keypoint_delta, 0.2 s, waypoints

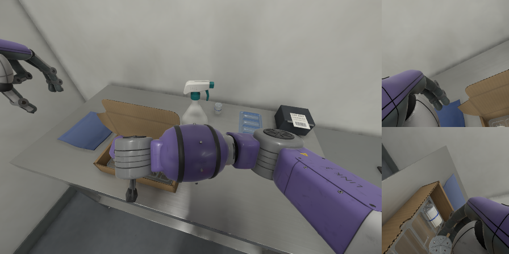R -178 403 257, 15 85 51, -96 0 29, 29, tips 15 23 124, 24 68 126, 6 67 125, -10 43 56. L -320 177 258, 0 100 0, 0 0 -100, 59, tips 15 -9 124, 23 -83 125, 6 -84 125, -10 -40 66. Base. Head 0 47. Camera 497, 0 73 68, 100 0 0

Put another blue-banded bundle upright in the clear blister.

R499516500486500504514500496t502522494i498489497m500492497r500500500 L500500500t500499500i500500500m500500500r500500500
